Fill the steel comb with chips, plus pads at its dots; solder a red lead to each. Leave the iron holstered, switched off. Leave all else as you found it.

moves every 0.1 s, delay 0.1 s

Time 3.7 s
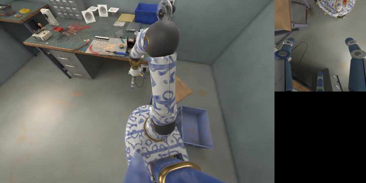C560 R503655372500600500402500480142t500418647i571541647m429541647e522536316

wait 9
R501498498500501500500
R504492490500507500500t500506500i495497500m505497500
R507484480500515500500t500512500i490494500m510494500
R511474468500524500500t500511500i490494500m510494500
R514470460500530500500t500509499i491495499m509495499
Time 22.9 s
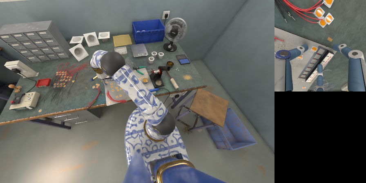C561 R426673378495598521482478596077t500454646i541523647m460523647e476567316

R499496505507500501500
R499500503
R500505501502500500500
hold
hold
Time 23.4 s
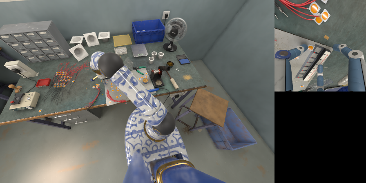C561 R426673380494596529482471594078t500453646i541523647m459524646e474566313

hold
R500501500
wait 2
R500500504
R499499507500501500500
R499499509
R498499508
R498500507
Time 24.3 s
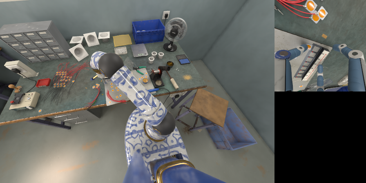C561 R426673382495596528483471594078t500453647i541523647m459524646e474567314

R498500507
R499500507
R499499508
R499499507
R499499506
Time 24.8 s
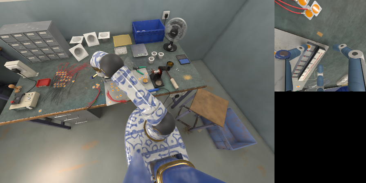C561 R425672386495596528483471594078t500453647i541523647m459524646e474570316

R499499505
R499499504
R499499503
R500500502
R500500502
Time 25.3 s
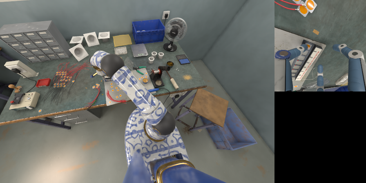C561 R424672388495596529483471594078t500453647i541523647m459524646e474571317

R500499500
R501496497
R501494495
R501495496
hold
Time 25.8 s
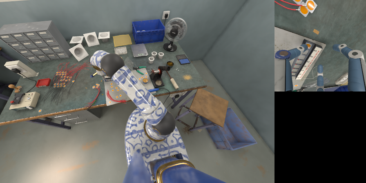C561 R425671388495596529483471594078t500453647i541523647m459524646e474570317

hold
hold
R503500494498498500500t500506497i495497497m505497498
R507500487496496499500t500510492i490494490m510494491
R511499481493494499500t500512489i489494488m511494489
R515500479491492498500t500512489i490494489m510494489
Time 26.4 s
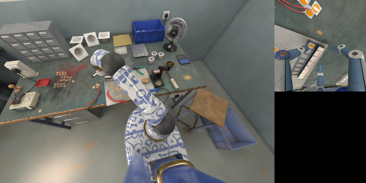C561 R426671385494596526480473594066t500459643i535520643m464521643e476568316

R519503481491491497500t500509494i491495495m509495494
R522506485491492497500i491495498m509495497
R524510489490492497500t500503499i495497499m505497499
R524513492491492497500t500503499i495497499m505497499
R519513493492492496500t500505500i496498500m504497500
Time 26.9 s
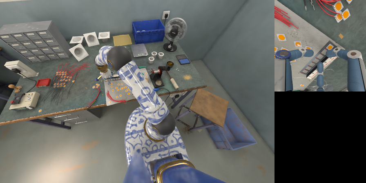C561 R436673376496599510465489593035t500472633i521512633m479512633e483564320

R513510492493493496500t500507500
R506506495495496498500t500505500m502499500
Rt500500499i499499499
Rt500501499i496497498m505498498
R500499500t500499500i499499500m501500500
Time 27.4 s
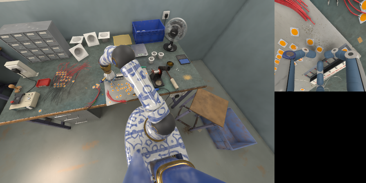C561 R442677372500600500456500590025t500479632i517510633m482510633e485566324

Rt500502499i497498498m503498498
Rt500501501i502501501m498501501
hold
hold
hold
R502497492500494500500
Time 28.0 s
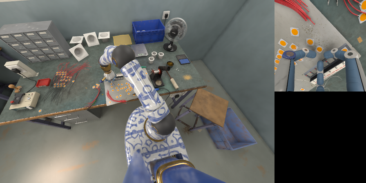C561 R442677372500600500457500590023t500480633i517509632m483510632e485566324

R504495482500488500500
R507495470500482500500
R508498464500478500500
R507502467500479500500
R506505476500484500500
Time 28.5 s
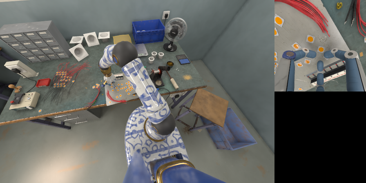C561 R444676362500600500437500577024t500480633i517509632m483510633e488559320

R503504487500491500500
hold
hold
hold
hold
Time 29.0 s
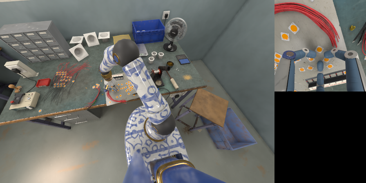C561 R445677355499600501426499567024t500480633i517509632m483510633e489557318

hold
hold
R499502495
R498504490499500499500
R498504490
R499504494
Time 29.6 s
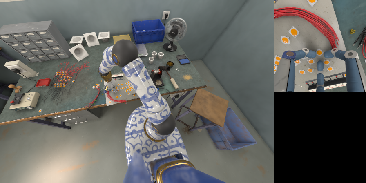C561 R445678353500600500426500567024t500480633i517509632m483510633e488557318

R500504497
R500504499
hold
R500501500
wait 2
Rt500505500i496498500m504497500
hold
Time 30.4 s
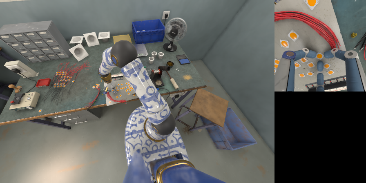C561 R445680351501600500426501567024t500480633i517509632m483510632e487557317

Rt500505500i496498500m504498500
Rt500500499i499500500m501500500
Rt500502498i496498497m504498497
Ri495497496m505497496
Rt500503498m505498497
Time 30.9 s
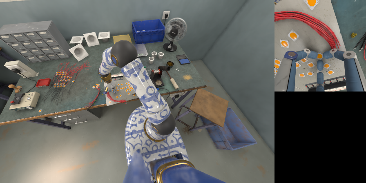C561 R445680352500600500426501567018t500483633i515508633m485508633e487557317

Ri495498497
hold
hold
R500497500
R500494501
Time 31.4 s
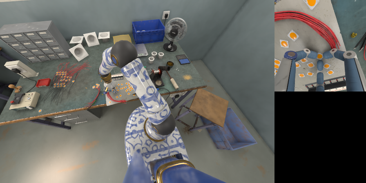C561 R445680351500600500426501567018t500483632i515508632m485508632e487557317

R500491508501506501500
R501491517501513501500
R501493528501521501500
R501496537501526500500
R501500542501529501500
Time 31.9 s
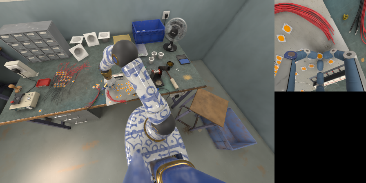C561 R445676358499600501438499578018t500483632i515508632m485508632e488557318

R501503541502529501500
R501507533502524501500
R500509523501518500500
R500506512501510500500
R500502504
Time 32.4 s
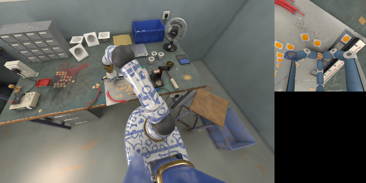C561 R445678376500600502479498598018t500483632i515508632m485508632e485566324

hold
hold
hold
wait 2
R500501500500501500500
R499502500
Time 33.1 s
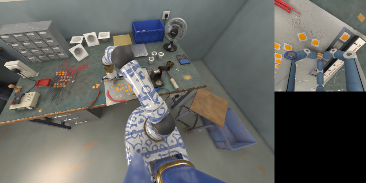C561 R445679377500600503482497598018t500483632i515508632m485508632e485567324

R499502500500501500500
hold
hold
Rt500501500i498499499m503499499
Rt500499500i499500500m501500500
Ri501501500m499501500
